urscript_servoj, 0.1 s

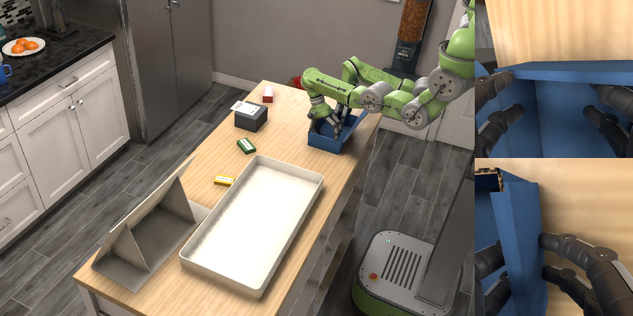R joints -7 -8 43 70 139 130 -128, 487 -128 900, 2 10 -99, -2 -99 -10, 4, tips 18 -27 146, 18 -8 141, -18 -7 142, -18 -27 145. L joints -17 23 48 16 114 154 -56, 480 73 938, -45 15 -88, 88 -10 -47, 70, tips 19 40 147, 18 -46 147, -18 -39 147, -18 39 147. Torso joints 802. Base. Camera 20 1624 2133, 39 -66 -64, -87 -50 -1
servoj([-0.1141, -0.1398, 0.7531, 1.2213, 2.4196, 2.2709, -2.2342]) # right
rq_move(247) # right
set_thumb([0.018, -0.027, 0.146]) # right
set_index([0.018, -0.008, 0.141]) # right
set_middle([-0.018, -0.007, 0.142]) # right
set_ring([-0.018, -0.027, 0.145]) # right
servoj([-0.3016, 0.4022, 0.8317, 0.2792, 1.9929, 2.6900, -0.9761]) # left
rq_move(114) # left
set_thumb([0.019, 0.040, 0.147]) # left
set_index([0.018, -0.046, 0.147]) # left
set_middle([-0.018, -0.039, 0.147]) # left
set_ring([-0.018, 0.039, 0.147]) # left
set_torso([0.802])
set_base([0.000, 0.000, 0.0000])

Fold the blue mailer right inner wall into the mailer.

servoj([-0.1213, -0.1299, 0.7390, 1.2057, 2.4146, 2.2606, -2.2231]) # right
rq_move(255) # right
set_thumb([0.018, -0.018, 0.143]) # right
set_index([0.018, -0.014, 0.139]) # right
set_middle([-0.018, -0.014, 0.138]) # right
set_ring([-0.018, -0.014, 0.142]) # right
servoj([-0.2910, 0.3471, 0.8272, 0.3430, 2.0251, 2.6551, -0.9670]) # left
rq_move(144) # left
set_thumb([0.019, 0.041, 0.147]) # left
set_index([0.018, -0.024, 0.147]) # left
set_ring([-0.018, 0.038, 0.147]) # left
set_torso([0.800])
set_base([0.000, 0.000, -0.0005])
